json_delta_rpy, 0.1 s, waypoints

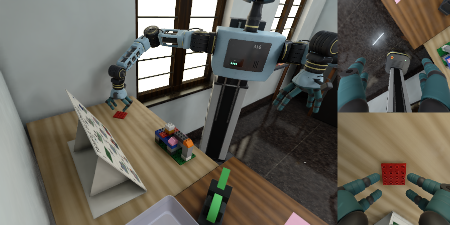R 246 -622 43, 0 0 -100, 1 100 0, 48, tips 19 -32 116, 19 32 116, -19 32 116, -19 -32 116. L 431 150 312, -1 0 -100, 19 -98 0, 112, tips 19 66 131, 19 -66 131, -19 -66 131, -19 66 131. Base. Camera 1117 -221 624, -84 -12 -53, -18 98 8

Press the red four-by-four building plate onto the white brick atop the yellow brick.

{"right": {"position": {"x": 0.6, "y": -0.1, "z": 0.1}, "rotation": {"roll": -0.2, "pitch": -0.1, "yaw": 0.0}, "thumb": {"thumb_x": 0.0, "thumb_y": -0.2, "thumb_z": 0.1}, "index": {"index_x": 0.0, "index_y": 0.3, "index_z": 0.4}, "middle": {"middle_x": 0.0, "middle_y": 0.6, "middle_z": 1.0}, "ring": {"ring_x": 0.0, "ring_y": -0.1, "ring_z": 0.0}}, "left": {"position": {"x": -0.2, "y": 0.4, "z": 0.2}}, "base": {"forward": 0.4, "left": -0.4, "turn_left": 0.0}}
